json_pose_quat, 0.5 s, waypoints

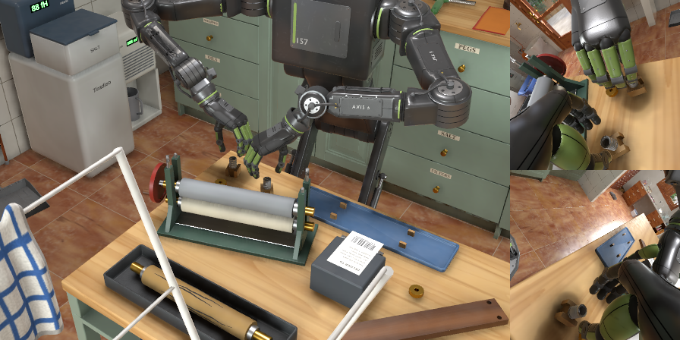R 379 -117 84, 18 8 -98, -17 98 5, 39, tips 15 19 125, 21 74 125, 4 74 125, -12 74 121, -27 76 109. L 422 2 85, 2 -1 -100, -49 87 -2, 39, tips 15 -20 125, 21 -74 126, 4 -74 125, -12 -74 122, -27 -77 109. Base. Camera 1578 539 1011, -72 -36 -59, -44 90 0
{"right": {"position": [0.379, -0.117, 0.084], "rotation": [0.096, -0.085, 0.991, 0.034], "gripper": 0.039, "thumb": [0.015, 0.019, 0.125], "index": [0.021, 0.074, 0.125], "middle": [0.004, 0.074, 0.125], "ring": [-0.012, 0.074, 0.121], "little": [-0.027, 0.076, 0.109]}, "left": {"position": [0.422, 0.002, 0.085], "rotation": [0.006, -0.254, 0.967, -0.007], "gripper": 0.039, "thumb": [0.015, -0.020, 0.125], "index": [0.021, -0.074, 0.126], "middle": [0.004, -0.074, 0.125], "ring": [-0.012, -0.074, 0.122], "little": [-0.027, -0.077, 0.109]}, "base": [0.000, 0.000, 0.000]}

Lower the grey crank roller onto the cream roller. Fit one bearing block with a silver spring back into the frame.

{"right": {"position": [0.380, -0.116, 0.054], "rotation": [0.096, -0.081, 0.992, 0.034], "thumb": [0.015, 0.019, 0.124], "little": [-0.028, 0.077, 0.109]}, "left": {"position": [0.421, 0.001, 0.057], "rotation": [0.005, -0.243, 0.970, -0.006], "thumb": [0.015, -0.019, 0.125]}}
